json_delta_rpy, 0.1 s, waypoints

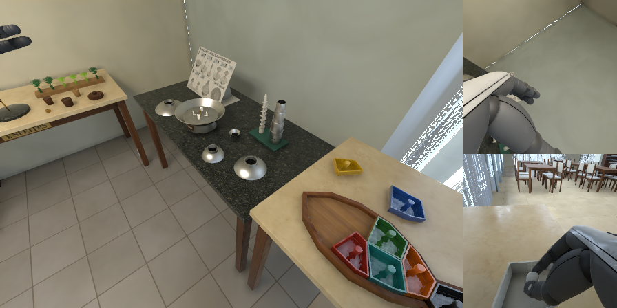R 181 -597 112, 19 -58 -79, -95 -32 0, 5, tips 15 31 124, 16 59 125, 6 45 64. L 365 400 529, 54 -82 17, -84 -53 9, 96, tips 15 12 123, 21 -106 124, 4 -106 125. Base. Camera 124 17 608, 71 15 -69, 20 -98 0

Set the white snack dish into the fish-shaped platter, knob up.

{"right": {"position": {"x": 21.4, "y": 23.2, "z": 9.0}, "rotation": {"roll": 0.0, "pitch": 0.0, "yaw": 9.5}, "grip": 0.00, "thumb": {"thumb_x": 1.6, "thumb_y": 13.5, "thumb_z": -4.3}, "index": {"index_x": 2.1, "index_y": -14.4, "index_z": -5.4}, "middle": {"middle_x": -0.1, "middle_y": -0.1, "middle_z": -0.8}}, "left": {"position": {"x": -0.9, "y": -0.1, "z": 0.0}, "rotation": {"roll": 0.1, "pitch": 0.0, "yaw": 0.0}}, "base": {"forward": -0.2, "left": -0.6, "turn_left": 0.0}}
